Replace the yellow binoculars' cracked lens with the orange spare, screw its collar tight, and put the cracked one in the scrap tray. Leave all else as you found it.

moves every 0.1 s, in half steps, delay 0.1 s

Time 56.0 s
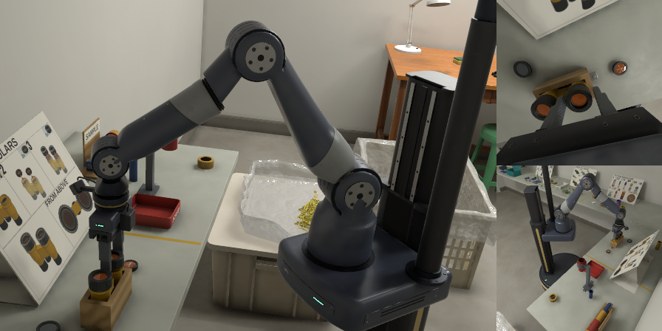C525 R440679507500600500508500600054e505567522

hold
hold
hold
R503498500500500500482
hold
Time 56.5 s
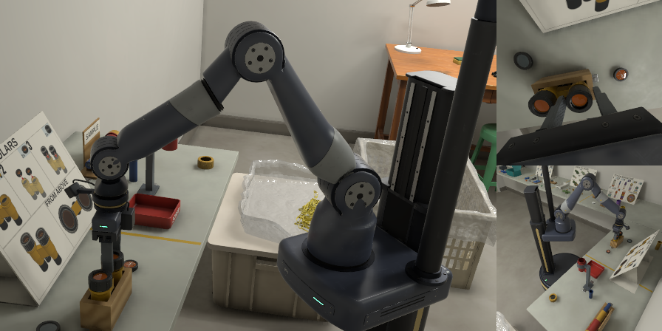C525 R440679507500600500503500600053e505567522

hold
hold
R501498501499512501500
R501498501500534500500
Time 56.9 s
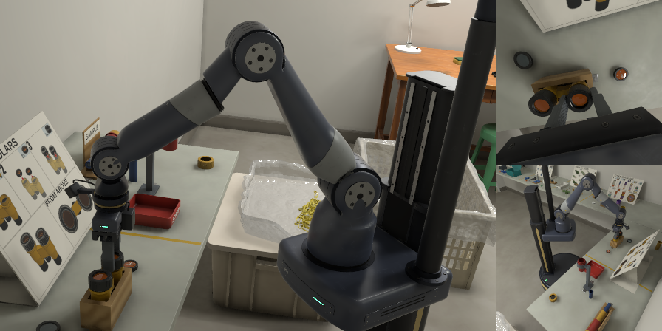C525 R440679507500600500504500600044e505567522

R501498501500560500500
R501500501500584500500
R500500503500598500500
R500500503500600500500
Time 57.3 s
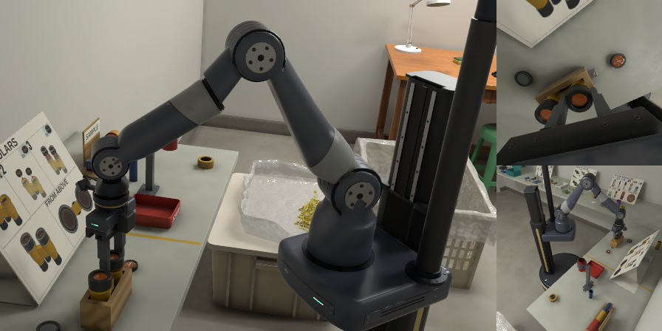C525 R440679507500600500552500585044e505567522

R501500501500600500500
R501500501500602500500
R500500500500602500500
R500500500500602500500
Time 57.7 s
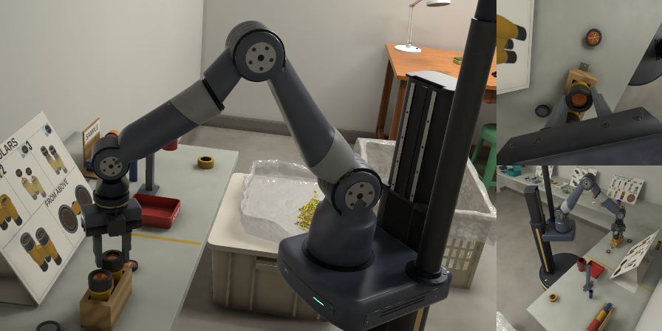C525 R440679507500600500597500526044e505567522

R501500501500602500500
R501500501500602500500
R501500501500602500500
R501500501500602500500
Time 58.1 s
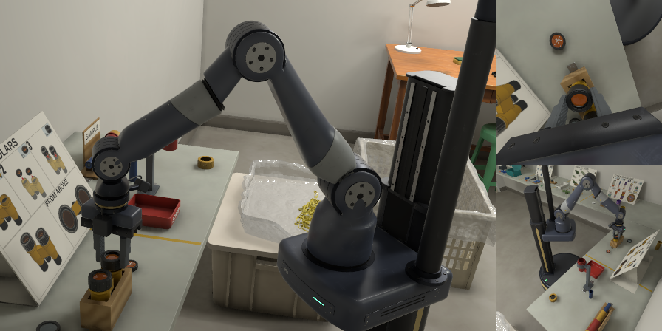C525 R440679507500600500588500452044e505567522

R501500501500602500500
R501500501500602500500
R501500501499602499500
R501500501499604499500
